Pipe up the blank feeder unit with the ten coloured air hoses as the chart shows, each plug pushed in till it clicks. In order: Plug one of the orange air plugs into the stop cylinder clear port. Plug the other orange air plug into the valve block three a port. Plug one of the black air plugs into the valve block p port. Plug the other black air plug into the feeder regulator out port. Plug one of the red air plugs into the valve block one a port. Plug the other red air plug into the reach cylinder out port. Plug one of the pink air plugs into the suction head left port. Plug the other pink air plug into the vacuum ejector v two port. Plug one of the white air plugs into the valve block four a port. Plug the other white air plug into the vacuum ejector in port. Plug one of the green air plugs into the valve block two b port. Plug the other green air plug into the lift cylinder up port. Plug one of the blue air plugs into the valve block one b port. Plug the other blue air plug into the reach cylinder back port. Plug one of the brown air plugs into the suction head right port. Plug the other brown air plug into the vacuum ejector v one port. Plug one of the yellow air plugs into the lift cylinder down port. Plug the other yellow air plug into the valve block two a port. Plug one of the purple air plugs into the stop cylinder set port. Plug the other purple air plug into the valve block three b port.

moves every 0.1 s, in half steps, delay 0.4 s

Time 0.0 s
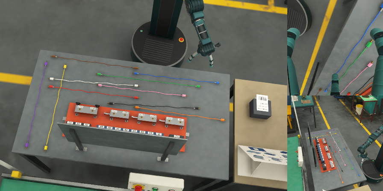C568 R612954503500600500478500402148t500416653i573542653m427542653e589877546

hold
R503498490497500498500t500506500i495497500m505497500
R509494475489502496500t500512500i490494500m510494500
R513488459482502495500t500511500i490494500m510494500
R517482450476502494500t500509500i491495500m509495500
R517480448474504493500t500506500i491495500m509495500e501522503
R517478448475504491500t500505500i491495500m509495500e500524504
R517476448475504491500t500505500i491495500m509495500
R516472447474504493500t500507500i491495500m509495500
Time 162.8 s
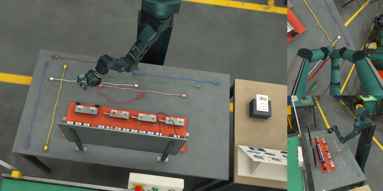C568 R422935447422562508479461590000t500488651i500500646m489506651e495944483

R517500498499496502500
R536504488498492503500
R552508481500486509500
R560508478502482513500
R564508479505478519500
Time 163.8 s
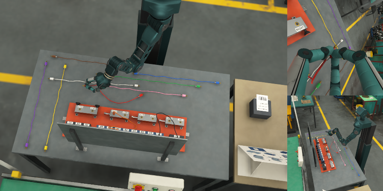C568 R436937441415552496469456584000t500488651i500500646m489506651e509952488

R546506487516476525500
R544506488517476523500
R543506489517476523500
R543506489519476524500
R542504491519476524500
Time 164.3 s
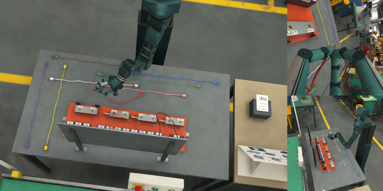C568 R450938436408532480463438569000t500488651i500500646m489506651e523958497

R540504490519476524500t500513493m519488486
R539504492519476524500m519488485
R538504494519478524500m519488485
R536504493518478526500m519488485
R537504491518478526500m519487485
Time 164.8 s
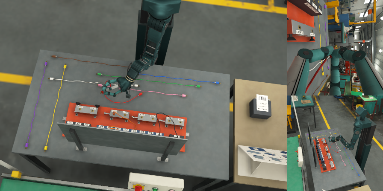C568 R462939433409517463466420549000t500488651i500500646m489506651e531960507

R536504493519478524500m519487485
R535502494519478524500m519487485
R535502494520478525500m519487485
R535502494520478525500m519487485
R533502493519478527500m519487485
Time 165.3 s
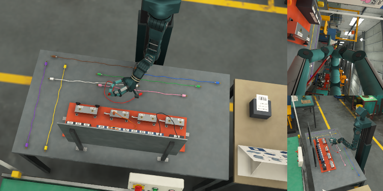C568 R472940430416504446478406528000t500488651i500500646m489506651e535961516

R533502493518478526500m519487485
R535500494518480526500m519487485
R535500494519480527500m519487485
R535500494519480527500m519487485
R534500496518480526500m519487485
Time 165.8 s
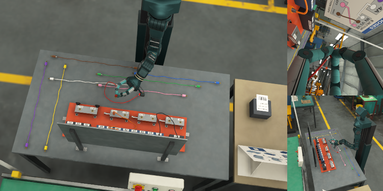C568 R482940428428497430498400507000t500488651i500500646m489506651e537961524

R534500496518480526500m519487485
R533500493519480527500m519487485
R533498493519480527500m519487485
R536500493519480527500m519487485
R534500492518480529500m519487485
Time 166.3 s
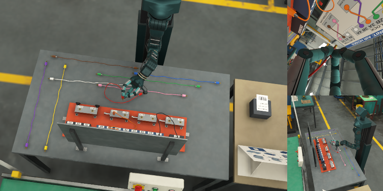C568 R492940426444494417522403492000t500488651i500500646m489506651e537960529

R535500490517480528500m519487485
R536498488518480526500m519487485
R537498486518482529500m519487485
R537500484518482529500m519487485
R536502481518482529500m519487485
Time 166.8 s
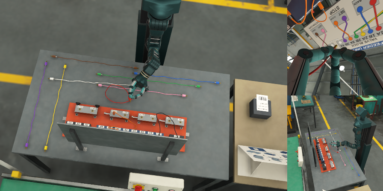C568 R502940424462498408549415482000t500488651i500500646m489506651e535959531

R535500478518482529500m519487485
R536500477518482529500m519487485
R536502472518484529500m519487485
R536502468518484529500m519487485
R535502462520486530500m519487485
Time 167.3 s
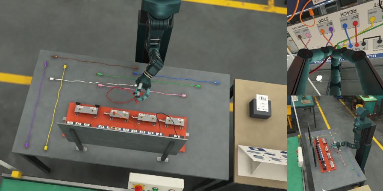C568 R512940420477506403572434479000t500488651i500500646m489506651e534960527

R531502457523488529500m519487485
R526502453523490529500m519487485
R524504449523492529500m519487485
R521506445526496528500m519487485
R519504444528498527500m519487485
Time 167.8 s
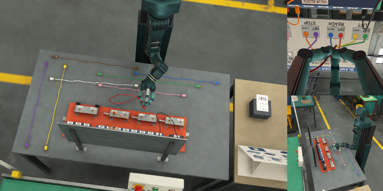C568 R522941411488520403590460481000t500488651i500500646m489506651e535961515

R518504443529498525500m519487485
R517506441530498524500m519487485
R515508444531498522500m519487485
R514512446532500520500m519486485
R512520449533502518500m519486485
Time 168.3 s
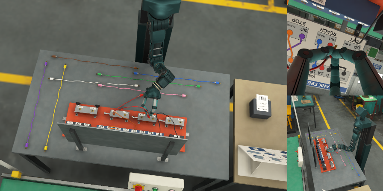C568 R528943397485540409597489479000t500488651i500500646m489506651e540958494

R508526452532502516500m519486485
R504538461532500513500m519486485
R499546472528500511500t501515491i489494491m522485482
R500544484523500508500t501517490i487492489m524483480
R499534493516500504500t500523486i483490485m528484478
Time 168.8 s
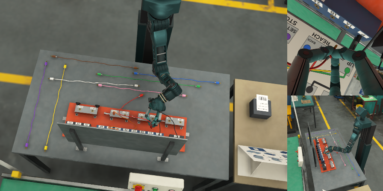C568 R531948383475561425597514480000t500488651i500500646m489506651e547950474

R499518497508500502500t500520488i485492488m525485481
Rt500516492i491495494m520488487
Ri491495493
Rm520488486
R500502500i490494493
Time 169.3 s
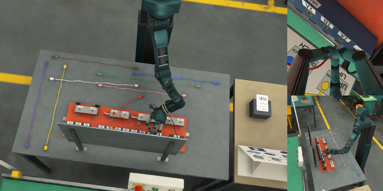C568 R531958378470574439595526484000t500489651i500500646m489506651e548946468

R501510498501502498500
R504516497
R502514497
R501510498
R500508500
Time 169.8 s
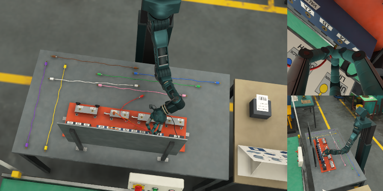C568 R531959377470574440595526484000t500488651i500500646m489506652e548946468

R500506500
R500506500
R500506500
R500506500503500499500t500518490i489493491m522487484
Rt500517491i490494492m521488486
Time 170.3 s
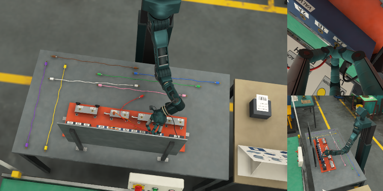C568 R531962377470574440595525483000t500488651i500500646m489506652e548946468

Rt500519489i487493490m524486483
Rt500521487i485491487m526485480
Rt500524485i482490484m529483476
hold
hold
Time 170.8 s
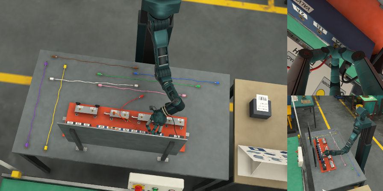C568 R531963377470575441595525484000t500489651i499500646m489506652e548946468

R500506500m529483477
R500510500
R500512500
R498514499
R498512499
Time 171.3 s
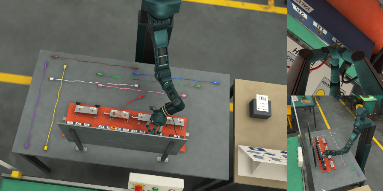C568 R531963377470575441595525484000t500489651i499499646m489506652e548946468

hold
R500506500
R499504502
hold
hold
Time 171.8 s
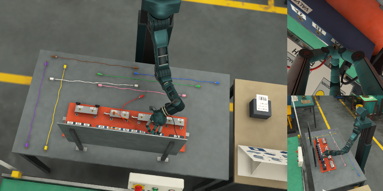C568 R531964377470574440595525483000t500489651i499499646m489506652e548946469

Rt500523486i483490485
Rt500516490i491495491m521488484
Rt500502497i506504501m506497495
Rt500492501i518510506m494503500
Rt500490502i518510507m493504501
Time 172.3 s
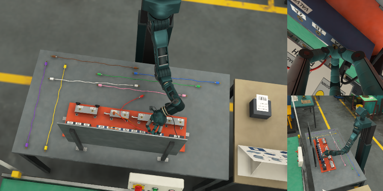C568 R531964377470574440595525484000t500489651i499499646m489506652e548946469

R500500500500500500500t500490503m492505502
Rt500496501i509505503m495503501
Ri509505503m499501500
Ri510506504
R500502500t500501500i511506504
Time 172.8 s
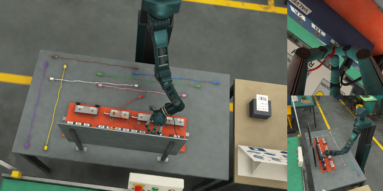C568 R531964377470575441595525484016t500481652i510506650m484509652e548946469

R500498500503500499500i512507505
R499498497511502497500i512507505
R498498492518502492500i512507504
R495500488526504490500
R493500487529504489500i511506503
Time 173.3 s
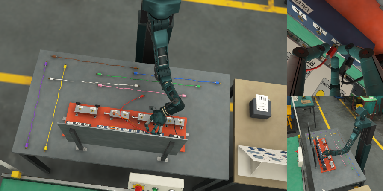C568 R531963377470575441595525484023t500479653i514508651m482511652e548946468

R494498490529504489500
R494498490527504488500
R496498491524504490500i506503502
R497498494517504494500i504502502
R497498496509502496500i502501502
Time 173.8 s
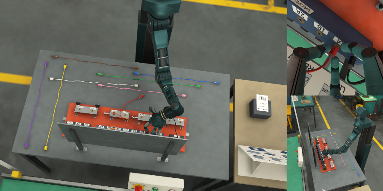C568 R530962375475588460597520485027t500479653i521512653m482511652e548937457

Ri500500501
Ri499499500
Rt500504500i495497499m502499500
Rt500506500i491495498m504498500
Rt500506500i491495498m504498500
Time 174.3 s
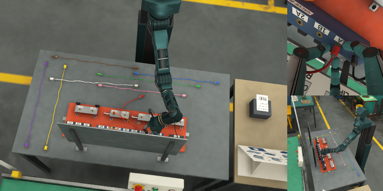C568 R529962374480594473598517486030t500479653i524514655m482511652e547929450

Rt500506499i492496498m504498500
Rt500506499i494496499m504498500
Rt500501500i495497500m504498500
Ri499500500m502499500
Rt500510495i488493493m512493493
Rt500520489i477487483m522487484
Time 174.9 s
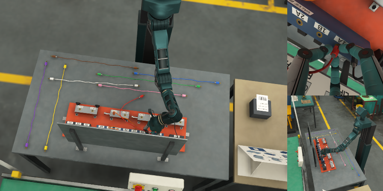C568 R529962374480594472598517486014t500486653i514508653m486508652e547929450

Rt500527483i469482474m531482475
Ri470482476m530483477
R501500498503500499500t500525484
R499504497t500520489i476486484m523487484
R499508497501500498500t500518490i478487486m521488486
